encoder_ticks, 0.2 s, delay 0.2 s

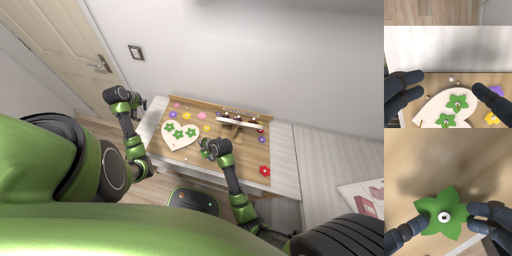R joints -33 -8 118 14 -72 159, 390 12 42, 0 0 -100, -58 -81 0, 44, tips 0 -31 129, 12 30 131, -12 30 131. L joints 36 11 119 25 -97 150, 475 448 171, 0 0 -100, 100 -9 0, 61, tips 0 40 139, 12 -39 140, -12 -39 140. Torso joints 621. Base. Camera 97 19 811, 49 14 -86, 28 -96 0
1670,1955,3389,2207,1228,3859,44,0,-31,129,12,30,131,-12,30,131,2456,2178,3399,2334,946,3752,61,0,40,139,12,-39,140,-12,-39,140,621,0,0,2048

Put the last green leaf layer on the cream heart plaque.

1549,2055,3339,2255,1161,3800,29,0,-28,129,12,28,130,-12,28,130,2456,2178,3399,2334,946,3752,61,0,40,139,12,-39,140,-12,-39,140,621,0,0,2048
